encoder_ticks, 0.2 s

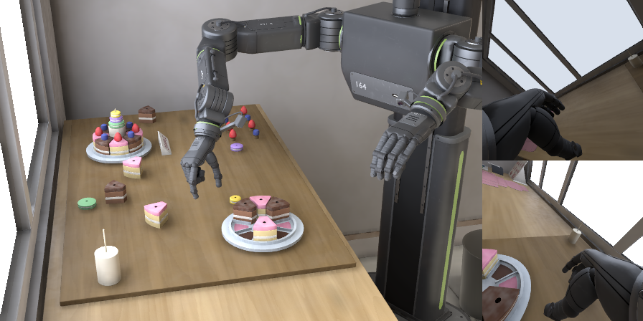R joints 89 39 -103 92 64 -43 67, 613 -98 99, -3 29 -96, 100 9 0, 39, tips 13 4 104, 12 75 105, 5 36 62, -9 34 56, -18 33 50. L joints 95 80 -84 122 51 -59 55, 543 331 271, 37 2 -93, -93 -5 -37, 60, tips 13 -3 105, 17 -76 105, 4 -75 105, -10 -76 102, -23 -77 91. Torso joints 682. Base. Camera 1438 951 803, -60 -68 -43, -74 67 -1
3066,2488,877,3091,2773,1561,2812,39,13,4,104,12,75,105,5,36,62,-9,34,56,-18,33,50,3126,2955,1095,3431,2629,1379,2677,60,13,-3,105,17,-76,105,4,-75,105,-10,-76,102,-23,-77,91,682,0,0,2048

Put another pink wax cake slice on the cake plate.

3040,2491,902,2935,2946,1629,2591,39,12,4,104,12,75,105,5,36,62,-9,34,55,-18,33,50,3126,2955,1095,3431,2629,1378,2676,60,13,-3,105,17,-76,105,4,-75,105,-10,-76,102,-23,-77,91,682,0,0,2048
